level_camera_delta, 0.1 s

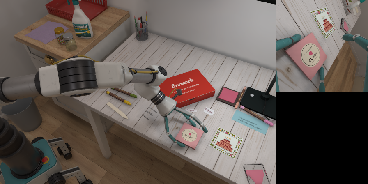R 184 844 509, 67 60 -43, -21 -40 -89, 123, tips 0 -68 199, 58 34 199, -59 34 199. Base. Camera 882, -5 74 67, 100 6 0

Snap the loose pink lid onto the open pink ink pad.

R499503501500500500486t500508501i492495501m510495501 B500500500
